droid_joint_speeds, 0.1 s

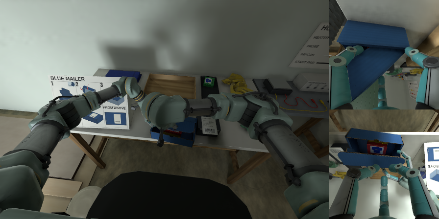R joints 75 6 -86 115 99 -136 93, 460 47 217, 50 -1 -87, 44 87 25, 26, tips 0 -21 147, 18 10 147, -18 10 147. L joints 64 30 -76 69 -100 74 38, 582 91 102, 0 -58 -81, 86 41 -29, 103, tips 0 61 147, 54 -29 146, -45 -35 147. Torso joints 437. Base. Head 6 48. Camera 105 10 690, 66 7 -75, 11 -99 0

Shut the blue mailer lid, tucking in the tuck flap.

[-0.01, 0.00, 0.01, -0.01, -0.01, 0.01, -0.02, 0.82, 0.000, 0.000, 0.000, 0.000, 0.000, 0.000, 0.000, 0.000, 0.000, -0.02, -0.03, 0.00, -0.03, -0.01, -0.02, 0.00, 0.30, 0.000, 0.000, 0.000, -0.004, -0.010, -0.007, -0.021, 0.013, -0.004, 0.000, 0.000, 0.000, 0.00, 0.00, 0.00]
